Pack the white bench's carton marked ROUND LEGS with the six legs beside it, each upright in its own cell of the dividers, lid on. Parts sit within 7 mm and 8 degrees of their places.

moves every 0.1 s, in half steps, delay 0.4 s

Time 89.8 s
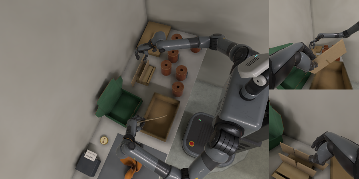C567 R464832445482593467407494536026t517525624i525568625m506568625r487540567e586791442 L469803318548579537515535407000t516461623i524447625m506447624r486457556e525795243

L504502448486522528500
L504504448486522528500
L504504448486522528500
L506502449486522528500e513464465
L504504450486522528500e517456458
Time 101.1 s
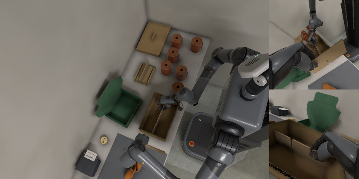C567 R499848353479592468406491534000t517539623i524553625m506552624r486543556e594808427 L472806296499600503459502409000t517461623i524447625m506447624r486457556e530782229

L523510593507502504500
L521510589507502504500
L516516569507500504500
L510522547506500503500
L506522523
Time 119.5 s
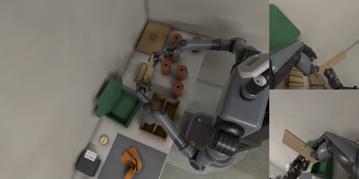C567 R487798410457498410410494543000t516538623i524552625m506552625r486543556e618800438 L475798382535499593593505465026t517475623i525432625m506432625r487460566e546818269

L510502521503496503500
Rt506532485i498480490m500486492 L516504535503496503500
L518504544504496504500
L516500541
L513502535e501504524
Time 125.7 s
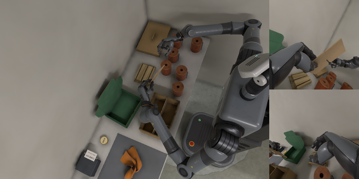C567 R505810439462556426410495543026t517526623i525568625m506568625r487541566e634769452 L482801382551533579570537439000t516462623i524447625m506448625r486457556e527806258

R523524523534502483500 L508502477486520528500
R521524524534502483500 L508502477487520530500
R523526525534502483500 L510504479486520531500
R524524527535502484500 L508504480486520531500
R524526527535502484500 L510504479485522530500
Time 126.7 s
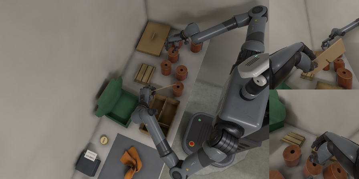C567 R519825455487597479410497543026t517526623i525568625m506568625r487541566e635755454 L486805369543578545516543411000t516461623i524447625m506448625r486457556e516795253

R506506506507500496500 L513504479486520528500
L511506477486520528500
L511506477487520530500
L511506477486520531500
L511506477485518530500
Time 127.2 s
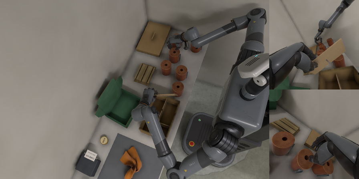C567 R524829460498600500410498543026t517526623i525568625m506568625r487541566e635758454 L488807362525593528488532406000t516461623i524447625m506448625r486457556e513789251

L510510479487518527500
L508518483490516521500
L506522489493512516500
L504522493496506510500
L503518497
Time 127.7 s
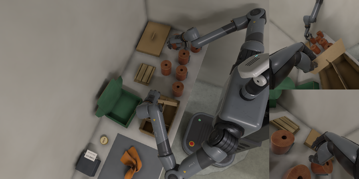C567 R524830460498600500409498542026t517526623i525568625m506568625r487541566e635758454 L490809356502599513464513408000t516461623i524447625m506448625r486457556e511783248

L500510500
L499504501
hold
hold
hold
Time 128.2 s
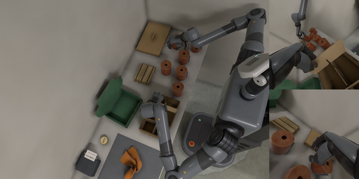C567 R524830460498600500409498542026t517526623i525568625m506568625r487541566e635758454 L491814353492599508456504410000t516461623i524447625m506448625r486457556e511783247

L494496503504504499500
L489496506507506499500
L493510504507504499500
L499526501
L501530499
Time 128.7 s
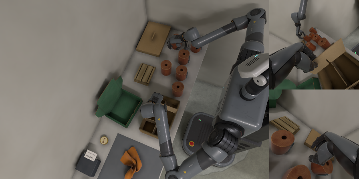C567 R524830460498600500409498542026t517526623i525568625m506568625r487541566e635758454 L490814353493599510455505411000t516461623i524447625m506448625r486457556e511784247

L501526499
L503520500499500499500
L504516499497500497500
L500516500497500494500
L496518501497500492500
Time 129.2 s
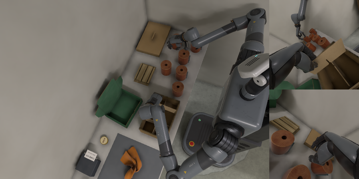C567 R524830460498600500409498542026t517526623i525568625m506568625r487541566e635758454 L489819354493599513454508412000t516461623i524447625m506448625r486457556e513786247

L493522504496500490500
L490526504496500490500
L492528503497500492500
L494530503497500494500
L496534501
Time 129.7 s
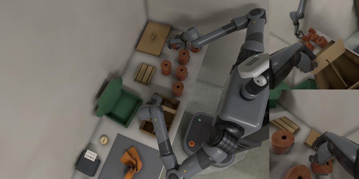C567 R524830460498600500409498542026t517526623i525568625m506568625r487541566e635758454 L489825354500600509454509411000t516461623i524447625m506448625r486457556e512787250

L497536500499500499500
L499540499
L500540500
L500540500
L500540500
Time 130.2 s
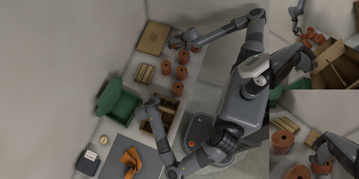C567 R524830460498600500409498542026t517526623i525568625m506568625r487541566e635758454 L488834355504600507455509411000t516461623i524447625m506448625r486457556e512790253

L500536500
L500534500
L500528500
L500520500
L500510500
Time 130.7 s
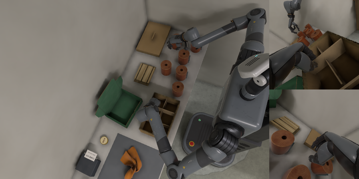C567 R524830460498600500409498542026t517526623i525568625m506568625r487541566e635758454 L488844355505600507455509411000t516461623i524447625m506448625r486457556e514793254

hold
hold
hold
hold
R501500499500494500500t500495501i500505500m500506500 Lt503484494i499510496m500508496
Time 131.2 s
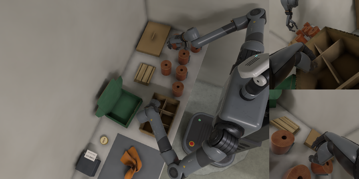C567 R524830460498600500409498542026t517526623i525568625m506568625r487541566e635758454 L488849355504600507455509411000t516461623i524447625m506448625r486457556e515795255

R504500499500488500500t500489501i501511500m500511500 Lt499500500i500501500m500501500
R508498497500480500500t500484500i501515500m500516500 Lt500501500i500499500m500499500
R510498496501472501500t500482500i502517500m500517500 Lt500501500i500498500m500498500
R511500494503466500500t500482500i502517500m500518500 Lt500501499i500498499m500498499
R511500494501462499500t500484500i502517500m500518500 Lt500502500i500497500m500497500
R511500494499462499500t500484498i501513499m500516499 L500496500t500509500i501491500m500489500r500502504
R513500496500464500500i501507499 L500488500t500512500i501488500m500487500r500503506
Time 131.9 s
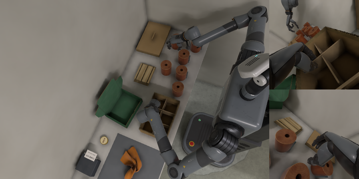C567 R525829459497600500404497529057t517511624i527584625m506584625r487541566e635752454 L488849355504600507455509411002t516464623i524445625m506446625r486457556e515795255

R514498497500464500500i500504499m500505500 L501468499t500508501r500502507
R514498497500464500500 L500448497r500501506
R513500496501464499500 L499432490500498500500r500500504
R514502494501462499500 L496422479r500500503
R513500493500462500500 L490428453500496500500
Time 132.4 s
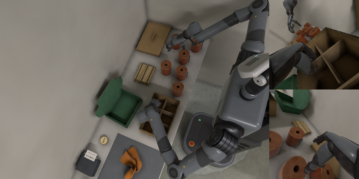C567 R529830458498600500400498494096t517490623i529601625m506605624r487541566e632738454 L488846355504600507455509411024t516474623i525434625m506434625r487460562e515794254

R513498493499462499500 L481442428497494500500
R514498491499462499500 L477456410497492500500e521452433
R513500493500462500500 L474462401497490500500
R511502494501462499500 L474466398496490501500
R513500496501462499500 L474466398496490501500
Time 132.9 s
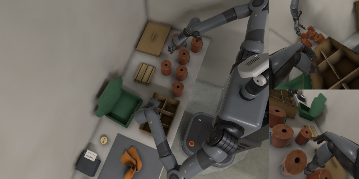C567 R532830457498600499408498461096t517489622i529605624m506606625r487541566e631739455 L485827345504600507458508410026t516475624i525432625m506432625r487460567e515786245

R514500497500464500500 L473466400494490500500
R513500496500464500500 L473466400494490500500
R511500494501464499500 L473466400497490500500
R513500496501464499500 L473466400497490500500
R513500496500464500500 L474468401494490500500
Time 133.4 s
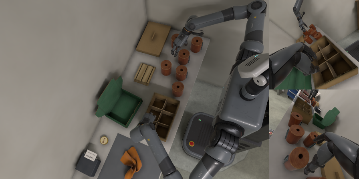C567 R536829456498600498428498431096t517489622i529605624m506606625r487541566e630746456 L478817318501600504467505406026t516475624i525432625m506432625r487460567e524772227

R514500494500464500500 L476470411494490500500e530466479
R513500496501464499500 L481476434e518476487
R510500496500468497500 L487486456497496500500
R506500497499476499500 L493494479
R504500499500486500500 L497498492
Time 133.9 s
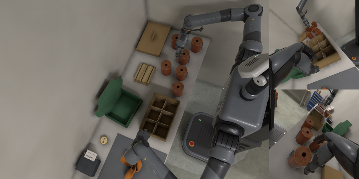C567 R540829454499600498459498409096t517489622i529605624m506606625r487541566e627753456 L470807289500600501476501403026t516475624i525432625m506432625r487460567e534760219

R504502499501494499500
R503500500501498499500
hold
R500500500
hold
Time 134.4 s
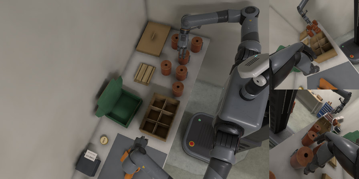C567 R541829453500600498474498403096t517489622i529605624m506606625r487541566e625756457 L469806285500600500478501403026t516475624i525432625m506432625r487460567e536759218

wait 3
Rt500499500m500489500
Rm500468493
Rt500499500i500501500m500444468
Rm500452453
Rm500473460
Rt501499500
Rm500499494
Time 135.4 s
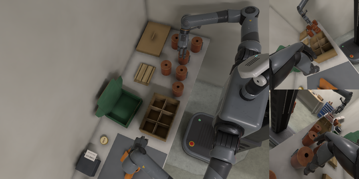C567 R541829453500600498474498403089t516488622i529605624m506583622r487541566e625756457 L469806285500600500478500403026t516475624i525432625m506432625r487460567e536759218

Rm500500498
R500502500500502500500t500501500i500499500
R501512501499508501500i500499500
R501522504499516501500i500501500e507496499
R503534506500522500500e507496499
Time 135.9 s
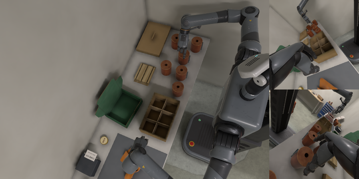C567 R541829453500600498474498403071t517487622i529604624m506544576r487541566e625756457 L469806285500600500478500403026t516475624i525432625m506432625r487460567e536759218

R503540506500522500500
R501538504499514501500
R499532501
R499524501
R500516500
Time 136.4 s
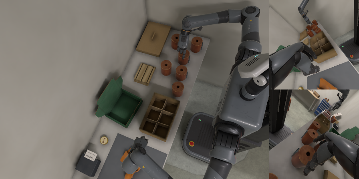C567 R541835454500600498462498408069t517488622i529602625m506544575r487541566e626756456 L469806285500600500478500403026t516475624i525432625m506432625r487460567e536759218

hold
hold
R500500500
hold
Rt500507502i500497501
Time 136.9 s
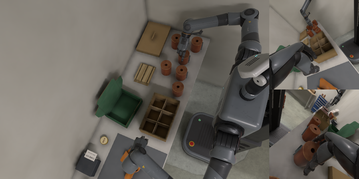C567 R541842454499600497458497409069t517488622i529603625m506544575r487541566e626760456 L469806285500600500478500403026t516475624i525432625m506432625r487460567e536759218

Rt500508502i500496501
Ri500496500
Ri500497500
Ri500497499
Ri500496500
Rt500496500i500496500
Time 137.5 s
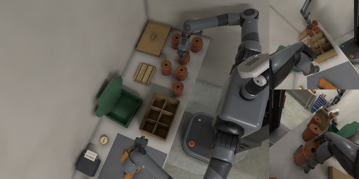C567 R541842454499600497458497409060t517495624i528598625m506544575r487541566e626760456 L469806285500600500478500403026t516475624i525432625m506432625r487460567e536759218

Ri500495500
Rt500499500i500498501
Rt500510502i500491501m500500498r500500499
Rt500518503i499484501m500500497r500500497
Rt500520503i499480500m500500497
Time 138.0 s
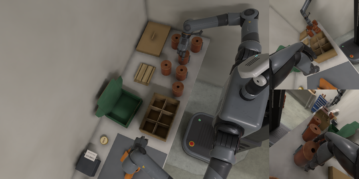C567 R541842454499600497458497409059t517493624i528594625m506544575r487541566e626760456 L469806285500600500478500403026t516475624i525432625m506432625r487460567e536759218

Rt500517502m500500497r500500497
Rm500500497r500500497
Rt502517502m500500497
Rm500500497r500500497
hold
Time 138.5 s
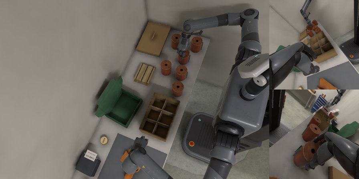C567 R542842455499600497458497409052t516498625i527590626m506544572r487541563e626760456 L469806285500600500478500403026t516475624i525432625m506432625r487460567e536759218

Rt503516502m500500497r500501497
hold
R500496500m500500497r500501498
R500486500
R499468499
R499440499i498481499m500501498r500501499
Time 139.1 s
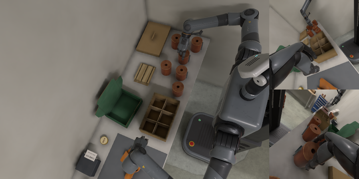C567 R542842455499600497458497409052t516499625i528590626m506544567r487541558e626760456 L469806285500600500478500403026t516475624i525432625m506432625r487460567e536759218

R501414499
R503396497
R499392493
R491406480e503438494
R482428462e494458497
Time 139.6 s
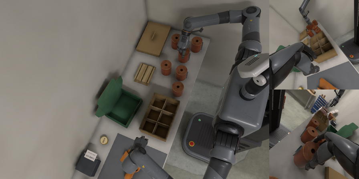C567 R541831455499600498458497409052t516499625i527590626m506545564r486543557e628752456 L469806285500600500478500403026t516475624i525432625m506432625r487460567e536759218

R467456436e490488501
R459480417
R453492405
R452496401
R449496398
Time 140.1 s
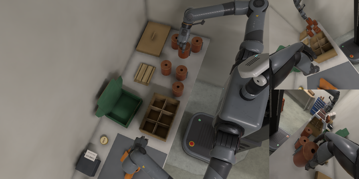C567 R537809447499600498458498409052t516499625i527590626m506545563r486543556e628739455 L469806285500600500478500403026t516475624i525432625m506432625r487460567e536759218

R450496400
R450496400
R450496400499504501500
R450496400499510501500
R452496401499516501500
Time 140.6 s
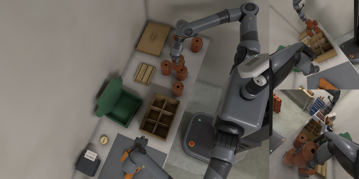C567 R524808420499600498458498409052t516499625i527590626m506545563r486543556e618753458 L469806285500600500478500403026t516475624i525432625m506432625r487460567e536759218

R452496401499524501500t503516502
R450496400499530501500
R450496400499532501500
R452498401499532501500
R450498403499532501500
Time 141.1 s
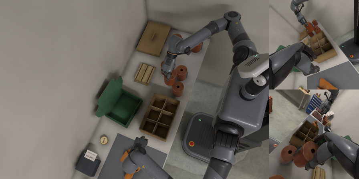C567 R510808393499600498448498415052t517499625i527590626m506545563r486543556e599766457 L469806285500600500478500403026t516475624i525432625m506432625r487460567e536759218

R449498401499534501500
R450498403499534501500
R450498400499534501500
R450498400499534501500
R450498400500532500500
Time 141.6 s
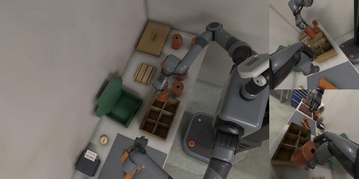C567 R495808363498600498423498436052t518499625i527590626m506545563r486543556e576777447 L469806285500600500478500403026t516475624i525432625m506432625r487460567e536759218

R452498404500532500500
R455502410499532501500
R460508424499526501500
R470514445500520500500
R483516472500512500500
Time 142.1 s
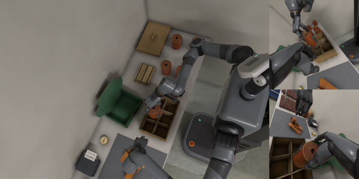C567 R482807339498600499409497459052t518499625i527590626m506545563r486543556e553782424 L469806285500600500478500403026t516475624i525432625m506432625r487460567e536759218

R493514493
hold
R500500503
hold
hold
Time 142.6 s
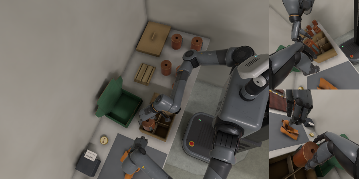C567 R475811326497600499404497473052t518499625i527590626m506545563r486543556e546783410 L469806285500600500478500403026t516475624i525432625m506432625r487460567e536759218

hold
hold
R501498501t501516502
hold
hold
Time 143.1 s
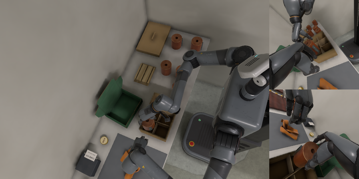C567 R475811326497600499404497473052t518499625i527590626m506545563r486543556e546783410 L469806285500600500478500403026t516475624i525432625m506432625r487460567e536759218

R503498500
hold
hold
R501508501501498501500
R501518499503496500500
R500522497
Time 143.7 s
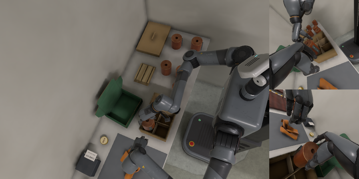C567 R475811326497600499404497473053t517498625i527590626m506545563r486543556e546783410 L469806285500600500478500403026t516475624i525432625m506432625r487460567e536759218

R497520497
R492518497
R486516494
R489514497e497498494
R496516499e500498500
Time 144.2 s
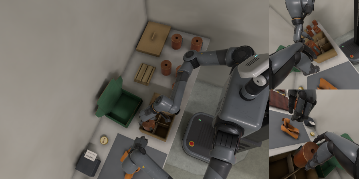C567 R475815326497600501404497472053t517498625i527590626m506545563r486543556e546784409 L469806285500600500478500403026t516475624i525432625m506432625r487460567e536759218

R500520500
R501522501
R503512500
hold
hold
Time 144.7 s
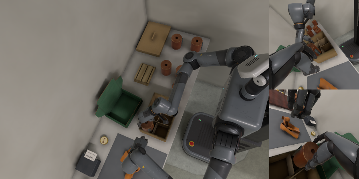C567 R473821325497600501404497472053t517498625i527590626m506545563r486543556e546785408 L469806285500600500478500403026t516475624i525432625m506432625r487460567e536759218

hold
R506514503500500506500
R508534506500500508500
R511546506499500507500
R510548504497500506500
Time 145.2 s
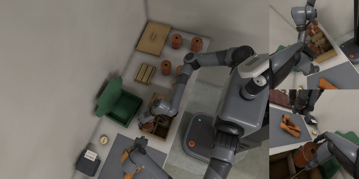C567 R473823325497600500404497472053t517498625i527590626m506545563r486543556e547786408 L469806285500600500478500403026t516475624i525432625m506432625r487460567e536759218

R506546503
R501542501
R497534500499500499500
R499528501499500496500e499502496
R500512500
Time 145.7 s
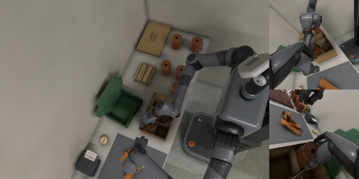C567 R475835326491600499404492472053t517498625i527590626m506545563r486543556e552792410 L469806285500600500478500403026t516475624i525432625m506432625r487460567e536759218

hold
hold
R500502503t501508501i499491500
Rt500499500i500499500
Ri500501500
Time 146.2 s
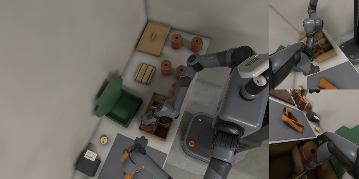C567 R475841326493600499404493472053t517499625i528590625m506545563r486543556e552793409 L469806285500600500478500403026t516475624i525432625m506432625r487460567e536759218

R500502500t500498499i500501500
Rt500499500i500501501
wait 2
Rt500502500
Rt500503501i500498500
hold
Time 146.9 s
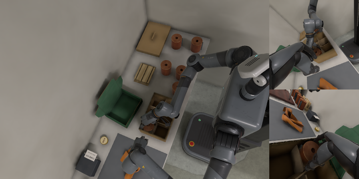C567 R474841326493600499404493472058t517496624i528595626m506545563r486543556e553793409 L469806285500600500478500403026t516475624i525432625m506432625r487460567e536759218

hold
R501498501
R501492501i500498500
R500484500
R501470501
R503452506
R509446520500502500500t500499500i500501500m500500501r500500501
R516450541t500497500i501506500m500499505r500499505
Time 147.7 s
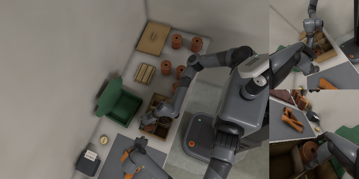C567 R474840326493600499404493472055t517498625i528594626m506545563r486543556e552793409 L469806285500600500478500403026t516475624i525432625m506432625r487460567e536759218

R523466565501504499500t500496499m500498507e521488558
R529484588501506499500t500496499i500504499m500498508r500499505e537492571
R531496599500506500500i500502499m500500506r500499505e553496578 L501500501
R534502605500506500500m500501504r500499505e561494578
R536502603500506497500t500499500i500501500m500501503
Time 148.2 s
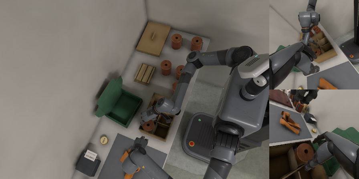C567 R477828332493600499404493473057t517497625i528597626m506544566r487542559e554790418 L469806285500600500478501403026t516475624i525432625m506432625r487460567e536759218

R536502600500508497500
R533500600501508499500
R534500602501506499500
R534502602501506499500e577466556
R534502602501506499500e576460551
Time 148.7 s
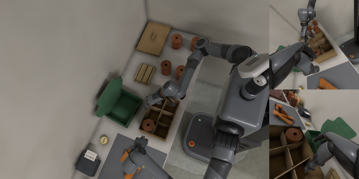C567 R486827359494600499402494479062t517493624i528600625m506544574r487541566e571788438 L469806285500600500478501403026t516475624i525432625m506432625r487460567e536759218

R534500602500506500500e576452545
R536500600499508499500e578450538
R534500602500508497500e574446531
R534500602501506499500
R534502602501506499500
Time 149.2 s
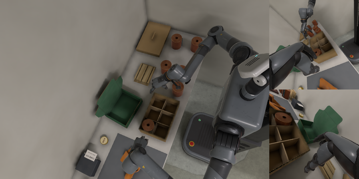C567 R496828387494600500401494485062t517493624i528600625m506544575r487541566e593778452 L469806285500600500478500403026t516475624i525432625m506432625r487460567e536759218

R536502600500506500500
R534500602500506500500
R534500602500508497500
R534500602500508497500
R533500600500506500500
